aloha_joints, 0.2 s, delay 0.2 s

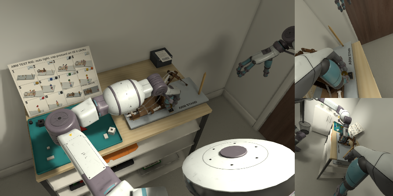R joints -22 127 52 65 149 -82 -83, 804 -449 223, 0 1 -100, 9 100 1, 119, tips 21 -14 152, 30 130 154, 6 130 155. L joints 122 40 -88 107 76 -56 19, 751 -2 60, 0 0 -100, -63 77 0, 15, tips 27 -38 152, 32 -74 153, 8 -73 152. Torso joints 292. Base. Camera -36 240 1015, 66 -9 -75, -10 -99 4
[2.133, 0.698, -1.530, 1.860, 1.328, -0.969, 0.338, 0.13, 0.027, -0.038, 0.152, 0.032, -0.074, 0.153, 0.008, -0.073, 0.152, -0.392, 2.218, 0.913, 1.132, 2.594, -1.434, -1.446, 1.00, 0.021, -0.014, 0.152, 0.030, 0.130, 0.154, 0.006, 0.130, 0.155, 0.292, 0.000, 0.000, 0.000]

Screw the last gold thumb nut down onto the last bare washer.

[2.104, 0.668, -1.483, 1.743, 1.645, -0.978, -0.227, 0.00, 0.021, -0.065, 0.142, 0.032, -0.065, 0.149, 0.009, -0.066, 0.148, -0.393, 2.219, 0.913, 1.129, 2.595, -1.436, -1.447, 1.00, 0.021, -0.014, 0.152, 0.030, 0.130, 0.154, 0.006, 0.130, 0.155, 0.291, 0.000, 0.000, 0.000]
